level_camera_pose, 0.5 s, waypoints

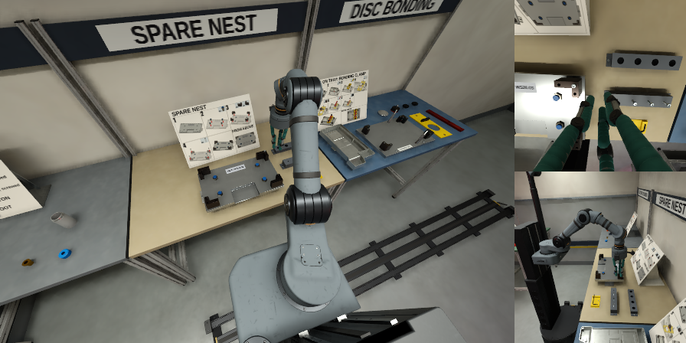R 104 650 682, 0 100 0, 40 0 92, 24. Base. Head -17 52. Camera 784, 0 78 62, 100 0 0
R526663420500600500540500592024 B500500500 E500500

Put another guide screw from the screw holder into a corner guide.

R547666421500600500446500584024 B500501500
